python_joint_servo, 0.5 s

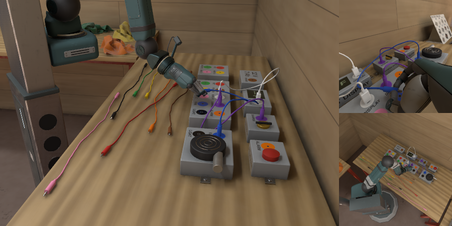R joints 66 40 130 -47 61, 316 -478 76, 69 -25 -68, -34 -94 0, 1, tips 18 35 106, 18 57 108, 6 45 64. Torso joints 681. Base. Camera -319 -1152 481, 53 71 -46, 81 -59 0
arm.servo_j([1.148, 0.699, 2.263, -0.812, 1.058])
arm.gripper.move(0.001)
arm.move_thumb(0.018, 0.035, 0.106)
arm.move_index(0.018, 0.057, 0.108)
arm.move_middle(0.006, 0.045, 0.064)
torso.move(0.681)
base.move(0.000, 0.000, 0.000)

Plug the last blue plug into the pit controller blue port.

arm.servo_j([1.154, 0.615, 2.297, -0.766, 1.059])
arm.gripper.move(0.000)
arm.move_thumb(0.018, 0.038, 0.105)
arm.move_index(0.019, 0.053, 0.106)
